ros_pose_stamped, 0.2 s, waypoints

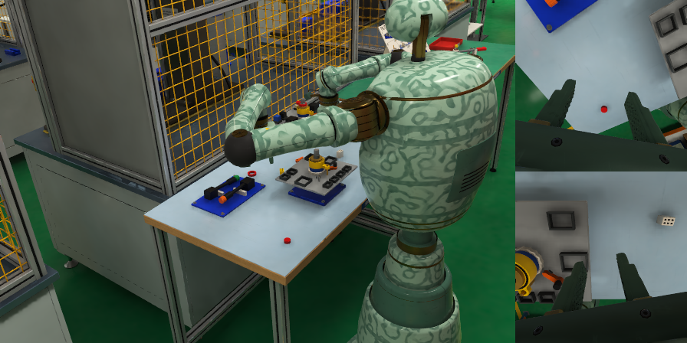R 425 -27 161, 0 0 -100, 46 -89 0, 38. L 369 331 211, 1 1 -100, -48 -88 -1, 62. Base. Camera -819 1202 990, 71 -51 -49, -62 -78 -7
right_pose: {position: {x: 0.4253, y: -0.0268, z: 0.1612}, orientation: {x: -0.972, y: -0.235, z: -0.002, w: 0.000}}
right_gripper: {position: 0.0382}
left_pose: {position: {x: 0.3690, y: 0.3309, z: 0.2109}, orientation: {x: -0.968, y: 0.249, z: -0.002, w: 0.004}}
left_gripper: {position: 0.0618}
base: {forward: 0.0000, left: 0.0000, turn_left: 0.000}

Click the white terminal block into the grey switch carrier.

right_pose: {position: {x: 0.4501, y: -0.0763, z: 0.1387}, orientation: {x: -0.985, y: -0.175, z: -0.001, w: 0.000}}
left_pose: {position: {x: 0.3692, y: 0.3307, z: 0.2109}, orientation: {x: -0.968, y: 0.249, z: -0.002, w: 0.004}}
left_gripper: {position: 0.0613}
base: {forward: 0.0002, left: 0.0003, turn_left: 0.000}
